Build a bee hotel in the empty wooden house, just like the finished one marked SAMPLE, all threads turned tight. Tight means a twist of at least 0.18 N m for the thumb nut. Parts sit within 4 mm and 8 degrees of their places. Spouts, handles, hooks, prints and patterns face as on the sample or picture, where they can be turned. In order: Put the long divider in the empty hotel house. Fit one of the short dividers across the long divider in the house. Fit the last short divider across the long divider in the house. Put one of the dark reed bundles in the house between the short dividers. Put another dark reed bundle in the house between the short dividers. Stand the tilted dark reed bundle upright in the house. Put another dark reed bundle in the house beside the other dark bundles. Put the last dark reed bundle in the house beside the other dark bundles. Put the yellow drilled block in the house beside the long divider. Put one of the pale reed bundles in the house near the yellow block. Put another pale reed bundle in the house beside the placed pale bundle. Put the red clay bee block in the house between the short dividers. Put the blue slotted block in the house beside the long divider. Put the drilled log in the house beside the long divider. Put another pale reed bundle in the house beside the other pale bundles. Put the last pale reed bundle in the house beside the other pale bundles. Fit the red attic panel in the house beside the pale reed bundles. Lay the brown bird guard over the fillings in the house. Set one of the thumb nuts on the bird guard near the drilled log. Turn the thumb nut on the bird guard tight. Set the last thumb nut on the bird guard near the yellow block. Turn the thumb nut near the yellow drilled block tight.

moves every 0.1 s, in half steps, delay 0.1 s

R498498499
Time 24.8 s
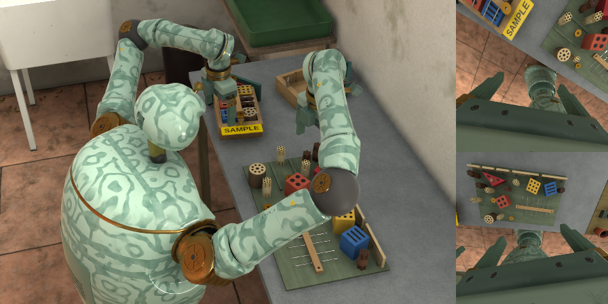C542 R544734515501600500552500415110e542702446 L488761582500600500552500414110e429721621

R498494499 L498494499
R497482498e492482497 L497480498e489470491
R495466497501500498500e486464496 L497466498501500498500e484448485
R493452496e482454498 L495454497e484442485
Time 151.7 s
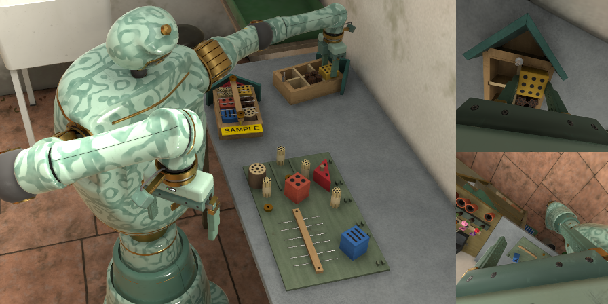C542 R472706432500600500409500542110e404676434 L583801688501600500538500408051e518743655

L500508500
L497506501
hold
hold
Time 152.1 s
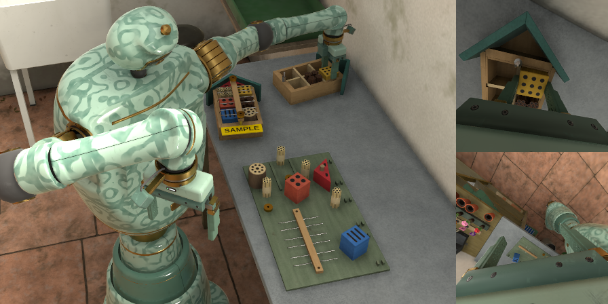C542 R472706432500600500409500542110e404675434 L583802688501600500538500408051e518743655

L500502500
hold
hold
L500500500
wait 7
L500500500500500500510
L500500500500500500506
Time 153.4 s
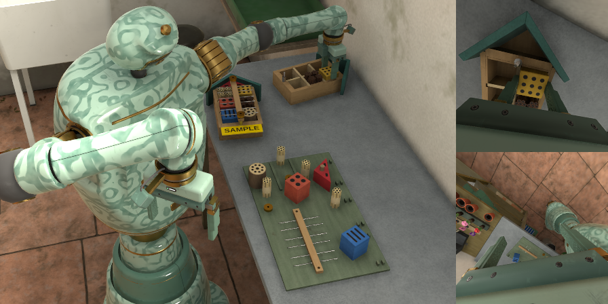C542 R472706432500600500409500542110e404676434 L583802688501600500538500408051e518743654

hold
hold
hold
hold
L499492502
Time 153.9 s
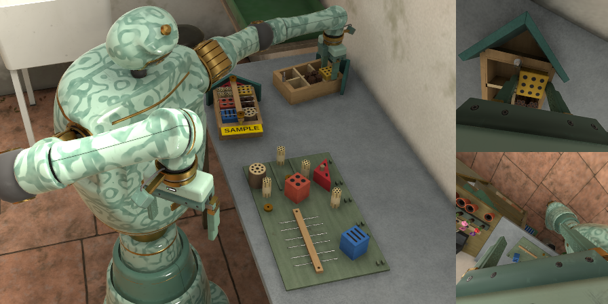C542 R472706432500600500409500542110e404676434 L583802688501600500538500408057e518743654

L499484502
L500468500
L498454499
L498448499
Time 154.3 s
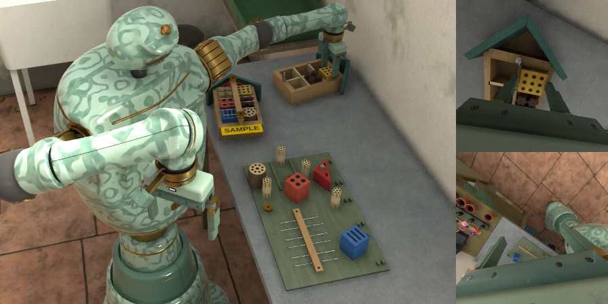C542 R472706432500600500409500542110e404676434 L583798688501600500538500408057e518742655

L499450502
L500462500
L500476500
L500488500
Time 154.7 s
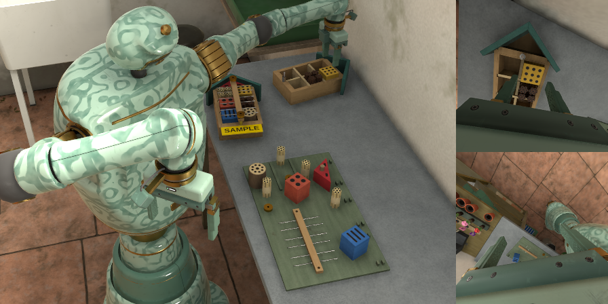C542 R472706432500600500409500542110e404676434 L583788688501600500538500408057e517739656

hold
hold
hold
B498502502
B491506509
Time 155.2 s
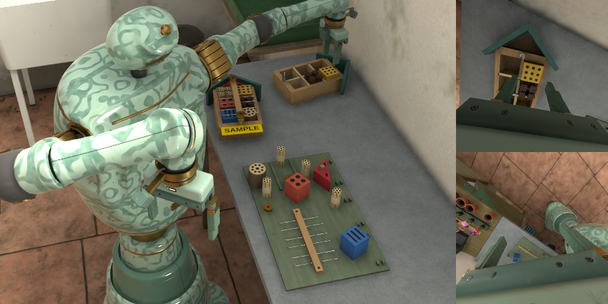C542 R472706432500600500409500542110e404676434 L583787688501600500538500408057e517738656

B482512517
B477515521
B479515520
B485511515
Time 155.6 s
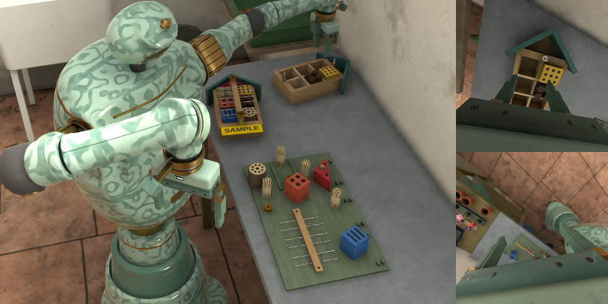C542 R475706441500600500408500538110e407676441 L575787702500600500542500409057e511738668

hold
hold
hold
hold
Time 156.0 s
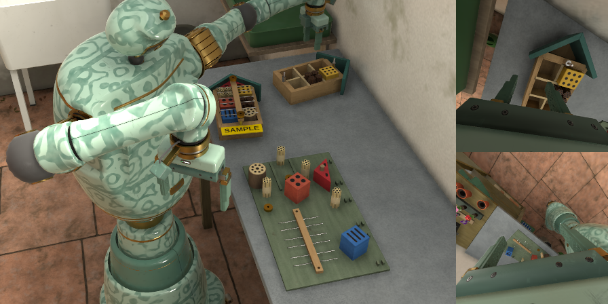C542 R477706447500600500407500536110e409675445 L569787710501600500545500411057e506738674

hold
hold
hold
hold
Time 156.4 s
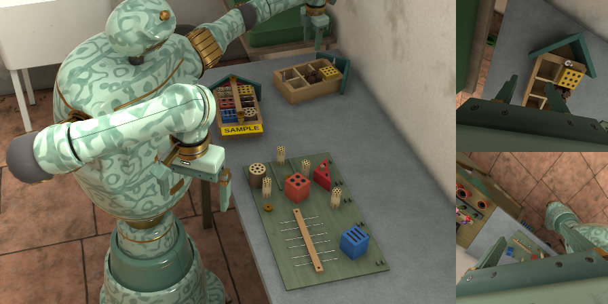C542 R477705447500600500407500536110e409676445 L569787710500600500545500411057e506738674

hold
L498500499500500500484
L496500488500504500500
L494498472500508500500
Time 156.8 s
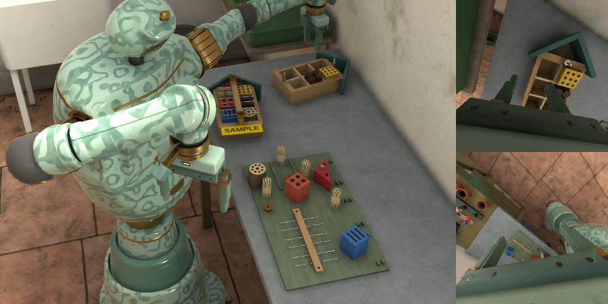C542 R477706447500600500407500536110e409676445 L569787710500600500545500411052e506738674

L489498447500516500500
L483500424500524500500
L480500407498528499500e455522511
L480500400497530501500e458520506
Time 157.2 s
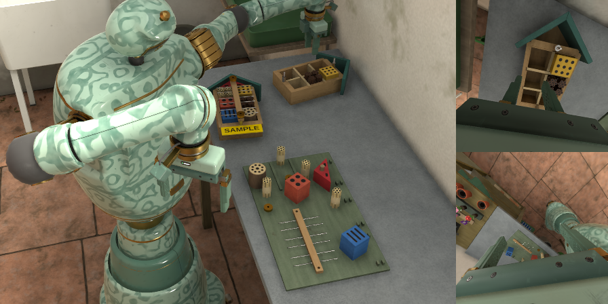C542 R477706447500600500407500536110e409675445 L567787699501600501534501406041e498741677

L479500397497532501500e468512505
L477500396499532502500e475502505
L479498395499532502500e483500503
L479500395496532502500e491496503
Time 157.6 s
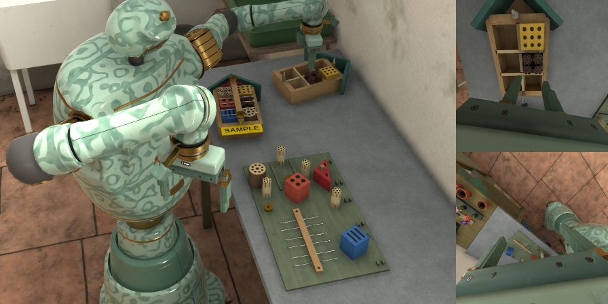C542 R477706447500600500407500536110e409675445 L563787677501600501511501401041e490744678

L477500396497532501500e499496502
L479500395497532501500e507494500
L479500395497532501500e519496496
L479498397499532502500e527492496
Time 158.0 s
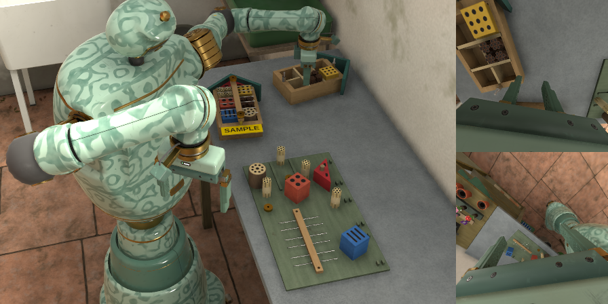C542 R477706447500600500407500536110e409676445 L558787654501600501487501401041e490744678

L479498397499532502500e534486496
L479500395497532501500e544482491
L479500395497532501500e551482488
L479498395497532501500e562476483
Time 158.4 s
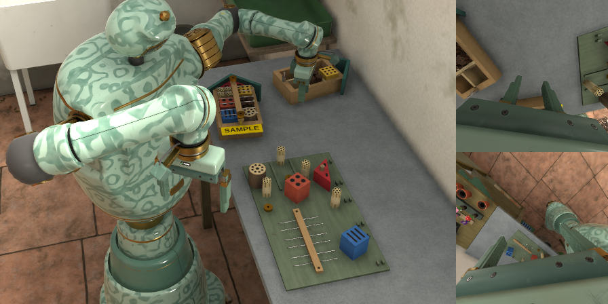C542 R477706447500600500407500536110e409675445 L553787632501600501463501407041e497741677

L477498396499532502500e569472479
L479498397499534502500e580454469
L479498397498534499500e586438461
L474500399498536499500
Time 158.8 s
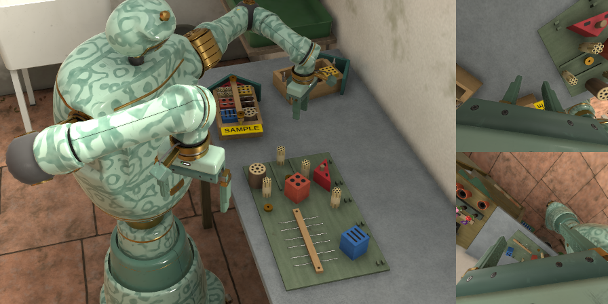C542 R477706447500600500407500536110e409675445 L548787609500600501442501419041e512733672

L470500401497536501500
L469498405497536501500
L464498406499532502500
L459498406499526502500
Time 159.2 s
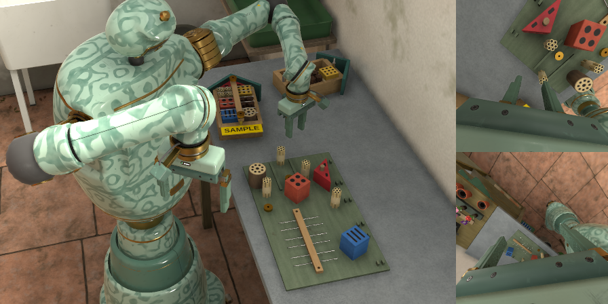C542 R477706447500600500407500536110e409676445 L542787588501600500422501437041e531722659

L451500408497526501500
L444500410498530499500
L441504418498532499500
L443510426497532501500
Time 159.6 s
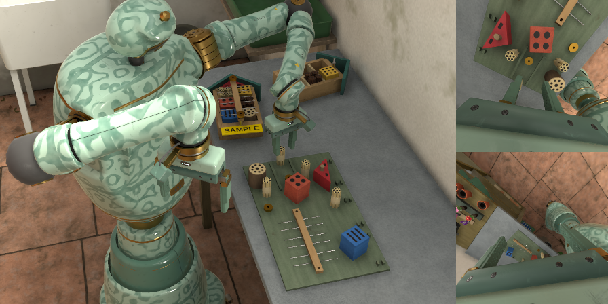C542 R477706447500600500407500536110e409676445 L531787568501600501411501455041e545714636

L452522442499524502500
L465530458499514502500e516506429
L482532476
L492528490
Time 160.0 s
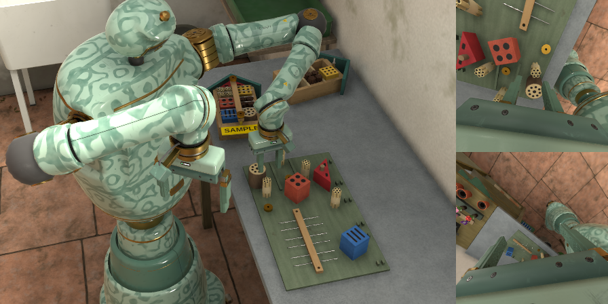C542 R477706447500600500407500536110e409675445 L521792555500600500404500471041e551714617

L497516498
L500504500498500499500
hold
hold
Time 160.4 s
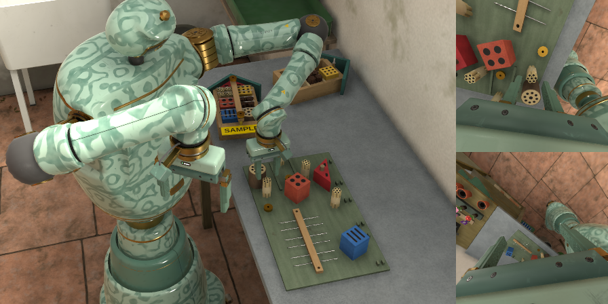C542 R477706447500600500407500536110e409675445 L520796554500600500404500472041e552716614

hold
L500506500
L500516500500498500500
L500524500
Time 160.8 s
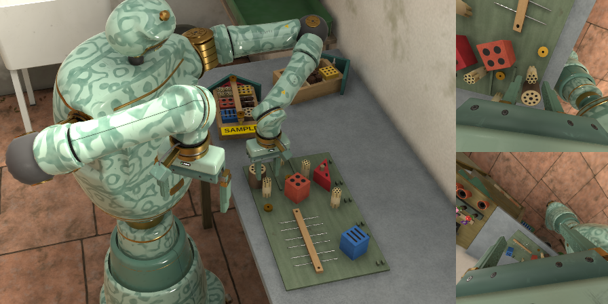C542 R477706447500600500407500536110e409675445 L520797554500600500404500472041e552716614

L500526500
L500522500
L500516500
L499510502
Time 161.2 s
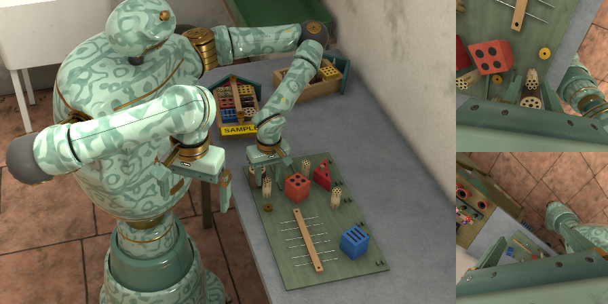C542 R477706447500600500407500536110e409675445 L520802554500600500404500471041e552720613

hold
hold
L500498500500500500479
hold
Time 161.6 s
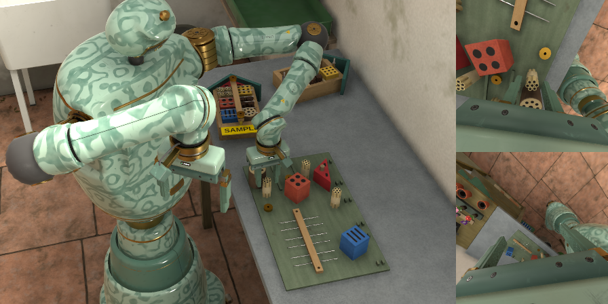C542 R477706447500600500407500536110e409675445 L520803554500600500404500471041e552721613

hold
hold
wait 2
L498486499
L498470499
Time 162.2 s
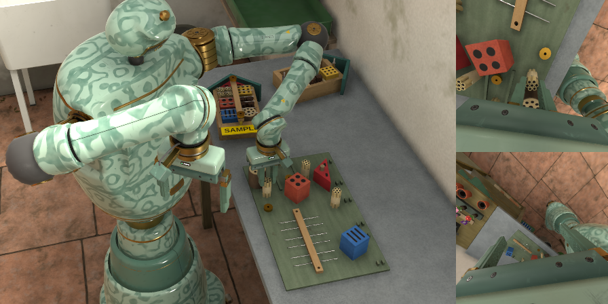C542 R477706447500600500407500536110e409675445 L520803554500600500404500471024e552721613

L499450502
L499432502
L499420502
L504418505
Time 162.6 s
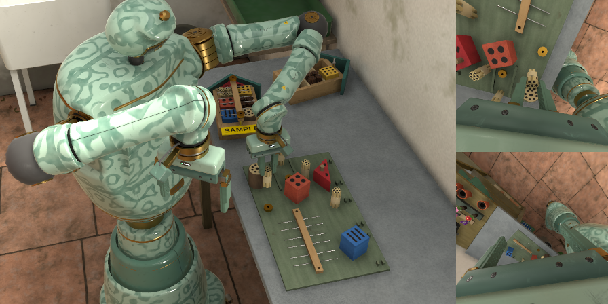C542 R477706447500600500407500536110e409675445 L520790554500600499404500471024e552714615

L519420522500498500500
L538428544500496500500
L553454564502494501500
L562478577502494501500
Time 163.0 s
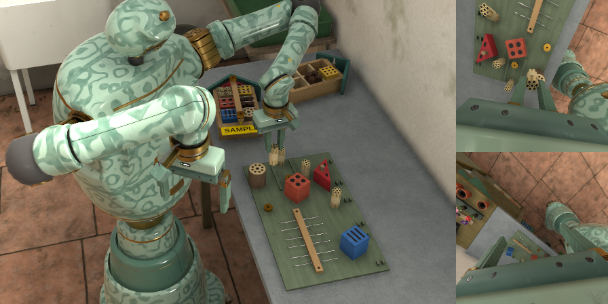C542 R477706447500600500407500536110e409675445 L526774560500600499405500469024e547705627

L564494585501494498500
L560500587501494498500
L554502593503492499500
L549502597503492499500
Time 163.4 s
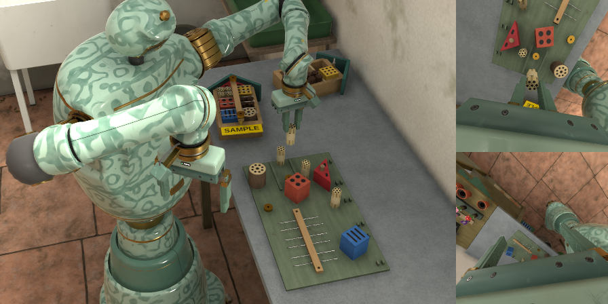C542 R477706447500600500407500536110e409675445 L539772578500600498406499465024e538713650

L544502601503492499500
L539502600503492499500
L538502602503492499500e431558550
L535502602503492499500
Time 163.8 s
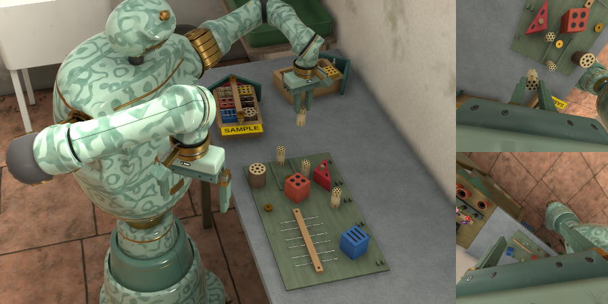C542 R477706447500600500407500536110e409675445 L549772600500600499409499460024e523725666

L534502601503492499500
L531502605503494499500
L531502605503494499500e452532518
L533502606503492499500e460526514
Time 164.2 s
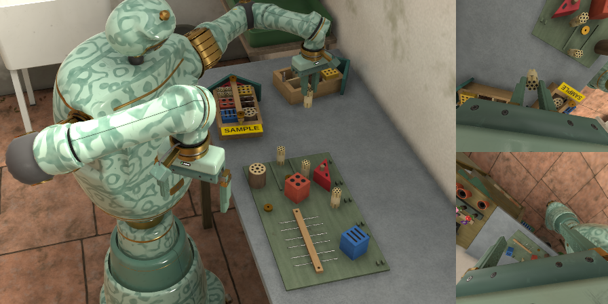C542 R477706447500600500407500536110e409675445 L556772622500600498411499455024e509735673

L533502606503492499500e465510513
L531500605503492499500e476506508
L531500605503492499500e481500507
L531502605503492499500e489494505
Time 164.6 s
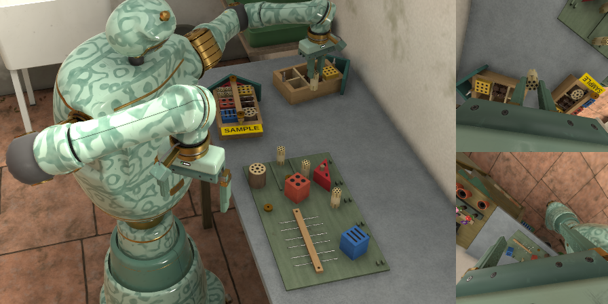C542 R477706447500600500407500536110e409676445 L563772644500600498413499450024e502739676

L531502605503492499500e496496502
L533500606503492499500e507502497
L532500607503494499500e517506492
L530502606503494499500e524506489
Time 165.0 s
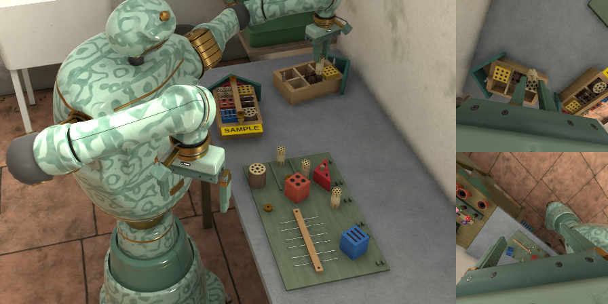C542 R477706447500600500407500536110e409676445 L571772667500600498416499446024e501739676

L531504605504492501500e530498487
L531506602504492501500e540492483
L528514593503492499500
L523526578503492499500
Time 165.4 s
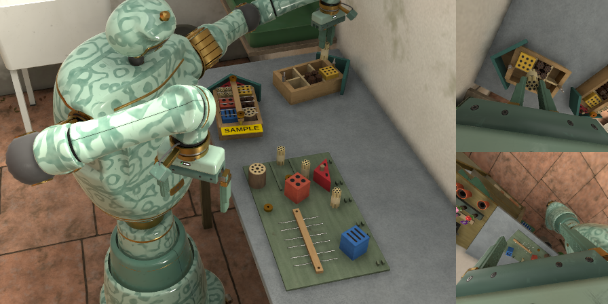C542 R477706447500600500407500536110e409676445 L578773688500600498419499442024e508738673

L516536559
L510544540
L503542524
L499532512
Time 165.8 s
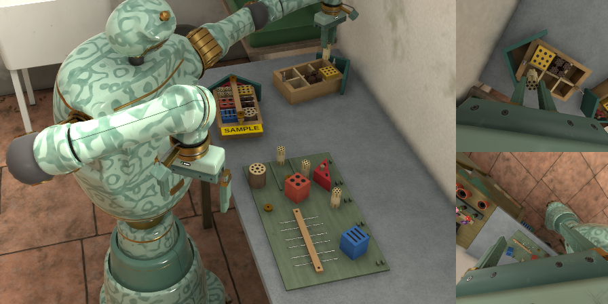C542 R477706447500600500407500536110e409676445 L581782699500600498421499439024e515735670

L499516504503500499500
L499504502
hold
hold
hold
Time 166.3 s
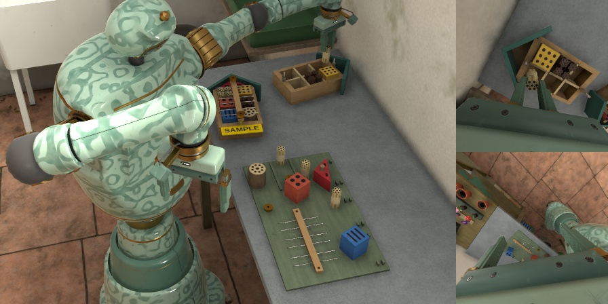C542 R477706447500600500407500536110e409676445 L581785700501600500421500439024e515736670

L496506502
L492512504
L495518504500502500500
L496524502
L499526502
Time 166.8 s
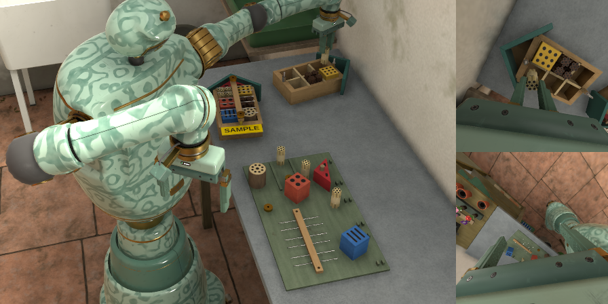C542 R477706447500600500407500536110e409676445 L580787701500600500420500440024e514737670

L500524500e502512497
L501524498
L504530498
L503532499
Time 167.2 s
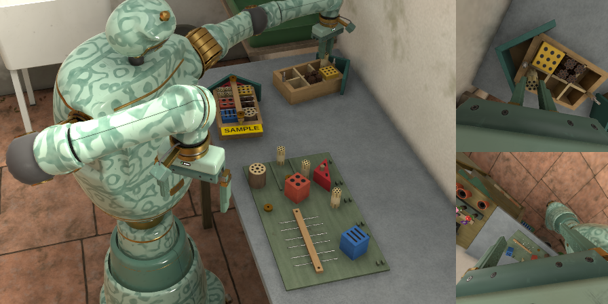C542 R477706447500600500407500536110e409676445 L580793700500600500420500440024e514739670

L503530499e504494498
L500528500
L500522500
L500512500
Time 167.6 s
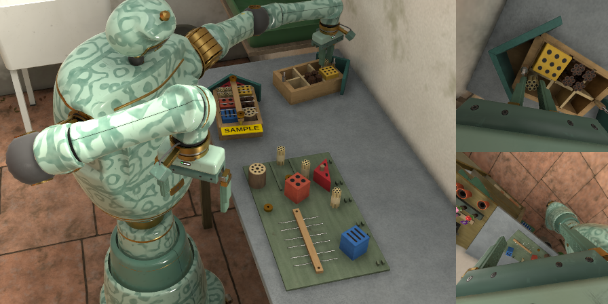C542 R477706447500600500407500536110e409675445 L581800700500600500420500440024e516738669

hold
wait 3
L500502500
hold
hold
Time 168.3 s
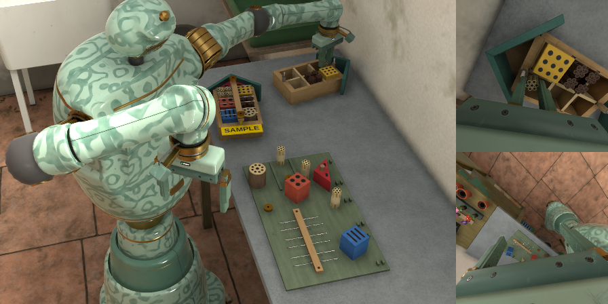C542 R477706447500600500407500536110e409675445 L581802700501600500420500440024e516738669

hold
L500502500500500500510
L500502500500500500507
hold
hold
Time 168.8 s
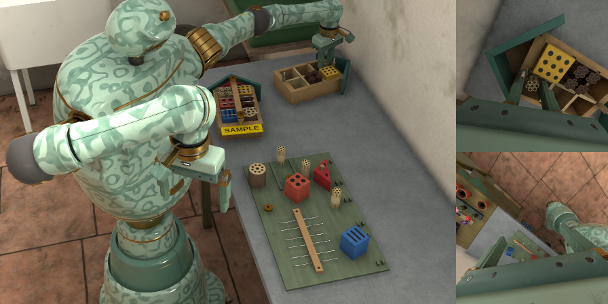C542 R477706447500600500407500536110e409676445 L581802700500600500420500440031e516738669

L498498499
hold
hold
hold
L500486500
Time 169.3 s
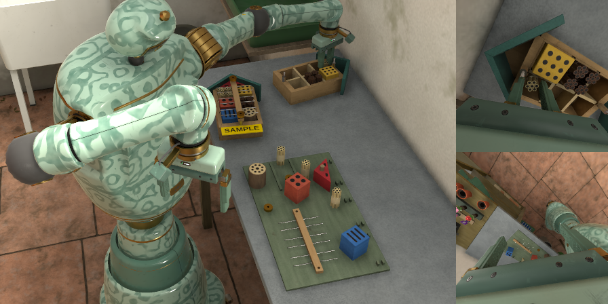C542 R477706447500600500407500536110e409675445 L581802700500600500420500440031e516739669

L499470497
L498452489
L498438474500498500511
L495446446500496500500
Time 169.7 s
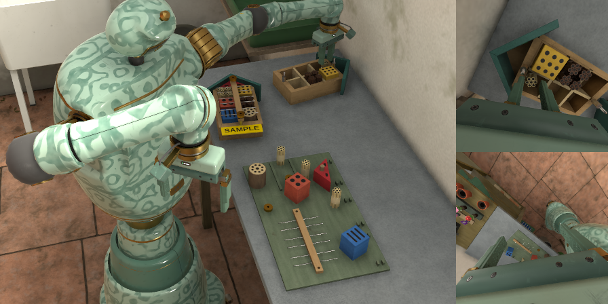C542 R477706447500600500407500536110e409675445 L581796699501600500420500440031e514738670

L491462415500492500500e468516515
L490480400499490502500e472516510
L490492395499490502500e478508507
L488498394499492502500
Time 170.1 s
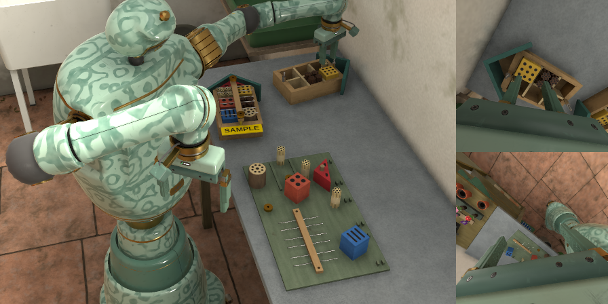C542 R477706447500600500407500536110e409675445 L580787683501600501423501436042e507740673

L490500392497492501500
L491500391497490501500
L490500392497490501500e515490496
L488500391497492501500e519490493
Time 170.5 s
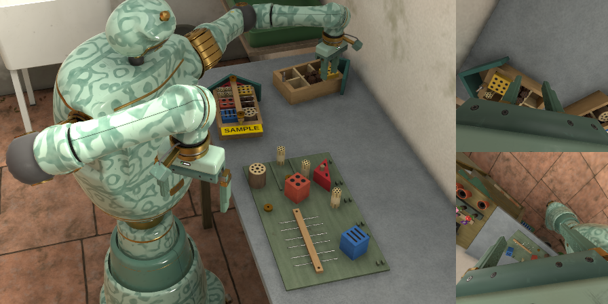C542 R477706447500600500407500536110e409676445 L578787660501600501428501431042e506738674

L490500392497492501500e525484490
L488502394497492501500e532476488
L490500392497490501500e541472482
L490500392499490502500
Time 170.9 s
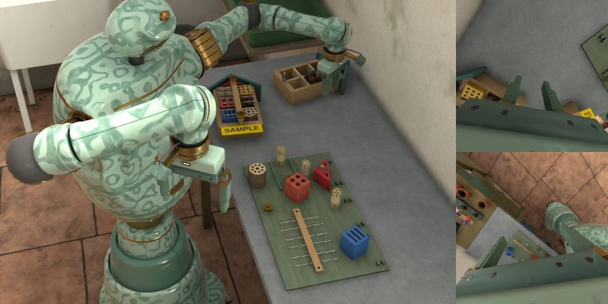C542 R477706447500600500407500536110e409675445 L575787637501600501433501426042e511734672

L491500394499492502500
L488502394497492501500
L488500394497490501500
L490500392497490501500
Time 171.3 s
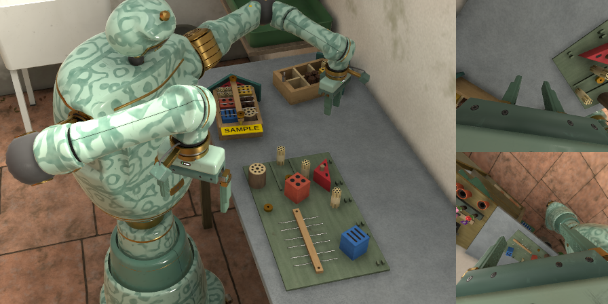C542 R477706447500600500407500536110e409675445 L573787614501600501438501422042e523726666

L490500392497492501500
L488500394499492502500
L488498394500490500500
L491500394498490499500
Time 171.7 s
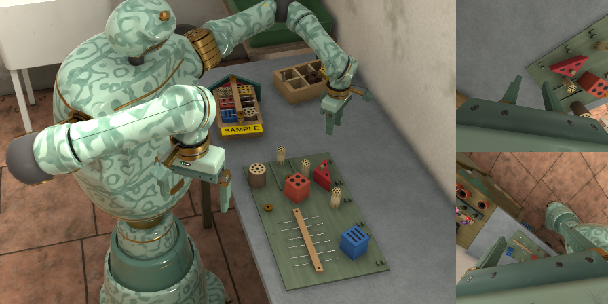C542 R477706447500600500407500536110e409675445 L571787590500600500443500418042e536718652

L491500394497492501500
L491500394497492501500
L490500395498490499500
L491504398498490499500
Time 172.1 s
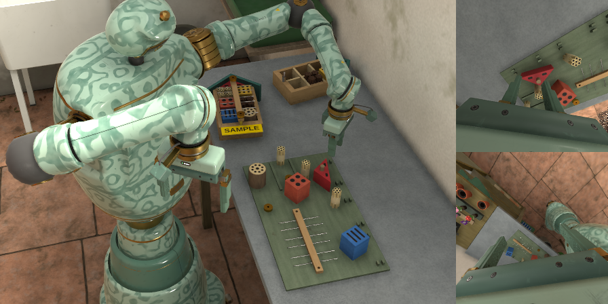C542 R477706447500600500407500536110e409675445 L569787567500600500449500414042e546713633

L491510405500490500500e521488406
L493522423500492500500e514496421
L496530445
L498530467
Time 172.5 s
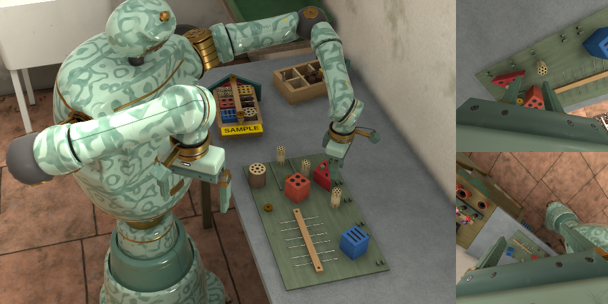C542 R477706447500600500407500536110e409676445 L567790547500600501455501411042e551711614

L499526487
L499514497
hold
hold
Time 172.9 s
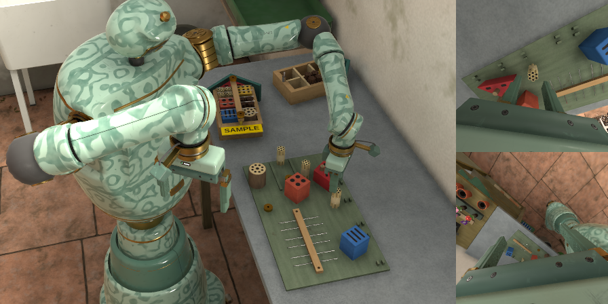C542 R477706447500600500407500536110e409676445 L567795542500600500455500411042e552714608

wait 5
L499498502
hold
hold
hold
L499506502
L499514502500498500500
